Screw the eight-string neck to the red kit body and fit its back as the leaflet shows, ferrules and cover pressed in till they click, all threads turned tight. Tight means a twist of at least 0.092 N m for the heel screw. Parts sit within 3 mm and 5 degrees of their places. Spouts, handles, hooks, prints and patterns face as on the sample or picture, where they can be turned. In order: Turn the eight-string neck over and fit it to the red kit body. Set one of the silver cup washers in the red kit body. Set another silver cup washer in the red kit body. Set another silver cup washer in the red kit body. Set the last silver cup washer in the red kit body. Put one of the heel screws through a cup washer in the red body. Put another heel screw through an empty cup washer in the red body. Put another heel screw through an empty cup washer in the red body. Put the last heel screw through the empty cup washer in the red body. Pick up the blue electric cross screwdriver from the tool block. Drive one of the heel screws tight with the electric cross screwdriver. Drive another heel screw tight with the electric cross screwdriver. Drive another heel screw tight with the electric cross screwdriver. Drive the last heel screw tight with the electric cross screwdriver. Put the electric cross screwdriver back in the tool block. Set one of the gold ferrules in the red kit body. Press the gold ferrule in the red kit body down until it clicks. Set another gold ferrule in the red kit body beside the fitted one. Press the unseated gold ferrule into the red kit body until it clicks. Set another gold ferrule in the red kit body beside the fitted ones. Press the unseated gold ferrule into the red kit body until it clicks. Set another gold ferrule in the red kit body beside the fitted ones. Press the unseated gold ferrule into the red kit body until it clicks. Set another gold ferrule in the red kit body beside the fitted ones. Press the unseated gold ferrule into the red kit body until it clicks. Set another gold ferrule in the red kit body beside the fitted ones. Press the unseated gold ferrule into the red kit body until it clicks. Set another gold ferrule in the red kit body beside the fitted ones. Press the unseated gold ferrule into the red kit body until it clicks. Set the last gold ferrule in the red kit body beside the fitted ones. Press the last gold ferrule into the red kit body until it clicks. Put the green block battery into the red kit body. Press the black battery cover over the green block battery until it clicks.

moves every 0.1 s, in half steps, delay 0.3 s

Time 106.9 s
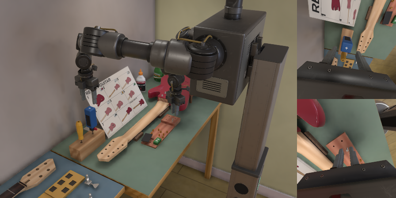C530 R534725591500600500562500422018e552630643 L425677545500600500585500448060e450586494

R489526491
R494524494
R499516499
R500510500
hold
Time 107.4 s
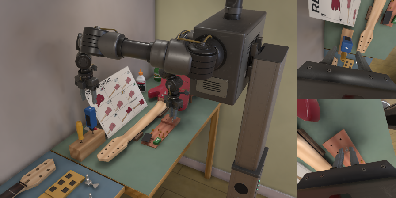C530 R531731589500600500562500422018e551633640 L424677545500600500585500448060e450586494

hold
hold
R500500500499500501481
hold
hold
hold
